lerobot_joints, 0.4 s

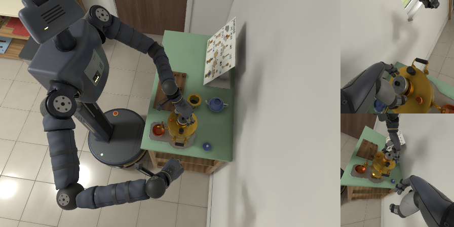R joints 47 64 -41 93 99 -73 -45, 524 -331 343, 0 0 -100, 46 89 0, 34, tips 15 22 125, 23 71 125, 7 71 126, -10 40 66, -21 39 59. L joints 49 13 -61 97 27 -79 39, 539 -49 272, 0 -1 -100, -89 45 0, 62, tips 15 -9 125, 24 -86 126, 6 -86 126, -10 -42 57, -22 -41 52. Torso joints 826. Base. Camera 542 -484 1313, -7 40 -92, 98 19 1
{"right_j1.pos": 47.1, "right_j2.pos": 64.0, "right_j3.pos": -40.7, "right_j4.pos": 92.8, "right_j5.pos": 98.6, "right_j6.pos": -72.9, "right_j7.pos": -44.9, "right_grip.pos": 35, "right_thumb_x.pos": 15.3, "right_thumb_y.pos": 22.2, "right_thumb_z.pos": 124.7, "right_index_x.pos": 23.4, "right_index_y.pos": 70.9, "right_index_z.pos": 125.3, "right_middle_x.pos": 6.5, "right_middle_y.pos": 71.0, "right_middle_z.pos": 125.5, "right_ring_x.pos": -9.8, "right_ring_y.pos": 40.0, "right_ring_z.pos": 66.1, "right_little_x.pos": -21.3, "right_little_y.pos": 38.5, "right_little_z.pos": 59.4, "left_j1.pos": 49.0, "left_j2.pos": 12.8, "left_j3.pos": -60.8, "left_j4.pos": 97.3, "left_j5.pos": 27.4, "left_j6.pos": -79.4, "left_j7.pos": 38.5, "left_grip.pos": 64, "left_thumb_x.pos": 15.3, "left_thumb_y.pos": -9.4, "left_thumb_z.pos": 124.6, "left_index_x.pos": 24.1, "left_index_y.pos": -86.4, "left_index_z.pos": 125.7, "left_middle_x.pos": 6.4, "left_middle_y.pos": -86.0, "left_middle_z.pos": 125.5, "left_ring_x.pos": -9.8, "left_ring_y.pos": -42.5, "left_ring_z.pos": 57.3, "left_little_x.pos": -22.0, "left_little_y.pos": -41.1, "left_little_z.pos": 51.8, "t1.pos": 825.8, "forward.pos": 0.0, "left.pos": 0.0, "turn_left.pos": 0.0}

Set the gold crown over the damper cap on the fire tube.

{"right_j1.pos": 47.1, "right_j2.pos": 64.0, "right_j3.pos": -40.7, "right_j4.pos": 92.8, "right_j5.pos": 98.6, "right_j6.pos": -72.9, "right_j7.pos": -44.9, "right_grip.pos": 35, "right_thumb_x.pos": 15.4, "right_thumb_y.pos": 22.2, "right_thumb_z.pos": 124.7, "right_index_x.pos": 23.4, "right_index_y.pos": 71.0, "right_index_z.pos": 125.2, "right_middle_x.pos": 6.5, "right_middle_y.pos": 71.1, "right_middle_z.pos": 125.5, "right_ring_x.pos": -9.8, "right_ring_y.pos": 40.0, "right_ring_z.pos": 65.9, "right_little_x.pos": -20.5, "right_little_y.pos": 38.7, "right_little_z.pos": 58.8, "left_j1.pos": 49.4, "left_j2.pos": 12.7, "left_j3.pos": -60.5, "left_j4.pos": 97.5, "left_j5.pos": 27.7, "left_j6.pos": -80.0, "left_j7.pos": 38.5, "left_grip.pos": 69, "left_thumb_x.pos": 15.4, "left_thumb_y.pos": -6.1, "left_thumb_z.pos": 124.5, "left_index_x.pos": 24.1, "left_index_y.pos": -87.8, "left_index_z.pos": 125.7, "left_middle_x.pos": 6.4, "left_middle_y.pos": -87.7, "left_middle_z.pos": 125.5, "left_ring_x.pos": -9.7, "left_ring_y.pos": -41.1, "left_ring_z.pos": 64.0, "left_little_x.pos": -21.5, "left_little_y.pos": -39.7, "left_little_z.pos": 56.2, "t1.pos": 825.9, "forward.pos": 0.0, "left.pos": 0.0, "turn_left.pos": 0.0}
